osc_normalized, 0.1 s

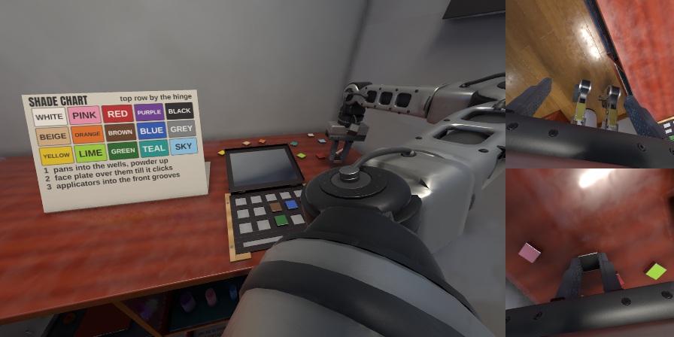R 79 -676 46, 0 0 -100, 91 41 0, 27. L 442 146 253, 0 0 -100, 0 -100 0, 110. Base. Head -60 34. Camera 84 -77 351, 41 -72 -57, -87 -50 0

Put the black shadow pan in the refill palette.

[-0.013, 0.144, 0.011, -0.006, -0.001, 0.041, 0.69, 0.000, 0.000, 0.000, 0.000, 0.000, 0.000, -1.00, 0.000, 0.000, 0.000, 0.000, 0.000]
